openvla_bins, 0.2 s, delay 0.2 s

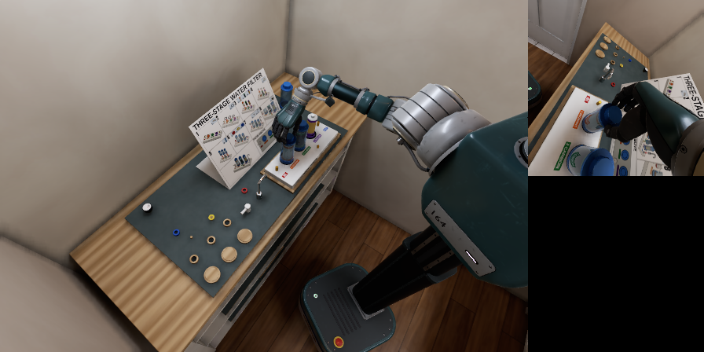R 95 -149 1037, 0 57 82, -72 57 -40, 44, tips 15 18 124, 21 76 125, 4 77 126, -12 76 122, -27 79 109. Base. Camera 954, 0 -57 -82

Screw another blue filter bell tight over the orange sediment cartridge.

128 128 128 127 125 124 59 128 127 126 128 130 127 128 125 127 128 130 128 128 128 128 128 128 128
